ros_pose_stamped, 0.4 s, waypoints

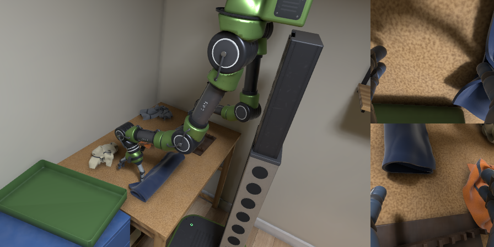R 318 -185 89, 45 65 -61, 87 -19 45, 121, tips 0 -70 146, 12 68 147, -12 68 147. L 458 153 42, 14 -2 -99, -98 14 -14, 117, tips 0 68 146, 12 -64 147, -12 -68 147. Base. Camera -36 956 939, 25 -81 -52, -92 -37 13
right_pose: {position: {x: 0.3184, y: -0.1851, z: 0.0892}, orientation: {x: -0.636, y: -0.633, z: -0.434, w: 0.079}}
right_gripper: {position: 0.1212}
right_thumb: {thumb_x: 0.0000, thumb_y: -0.0699, thumb_z: 0.1460}
right_index: {index_x: 0.0115, index_y: 0.0684, index_z: 0.1472}
right_middle: {middle_x: -0.0115, middle_y: 0.0684, middle_z: 0.1471}
left_pose: {position: {x: 0.4581, y: 0.1529, z: 0.0415}, orientation: {x: -0.655, y: 0.752, z: -0.054, w: 0.046}}
left_gripper: {position: 0.1173}
left_thumb: {thumb_x: 0.0000, thumb_y: 0.0680, thumb_z: 0.1456}
left_index: {index_x: 0.0115, index_y: -0.0645, index_z: 0.1471}
left_middle: {middle_x: -0.0115, middle_y: -0.0683, middle_z: 0.1468}
base: {forward: 0.0000, left: 0.0000, turn_left: 0.000}

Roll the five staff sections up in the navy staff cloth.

right_pose: {position: {x: 0.3241, y: -0.1449, z: 0.0937}, orientation: {x: -0.681, y: -0.641, z: -0.353, w: 0.027}}
right_gripper: {position: 0.1261}
right_thumb: {thumb_x: 0.0000, thumb_y: -0.0732, thumb_z: 0.1458}
right_index: {index_x: 0.0115, index_y: 0.0725, index_z: 0.1464}
right_middle: {middle_x: -0.0115, middle_y: 0.0725, middle_z: 0.1464}
left_pose: {position: {x: 0.4497, y: 0.1536, z: 0.0637}, orientation: {x: -0.655, y: 0.752, z: -0.056, w: 0.050}}
left_gripper: {position: 0.1261}
left_thumb: {thumb_x: 0.0000, thumb_y: 0.0750, thumb_z: 0.1455}
left_index: {index_x: 0.0115, index_y: -0.0720, index_z: 0.1471}
left_middle: {middle_x: -0.0115, middle_y: -0.0717, middle_z: 0.1464}
base: {forward: 0.0005, left: 0.0000, turn_left: 0.000}
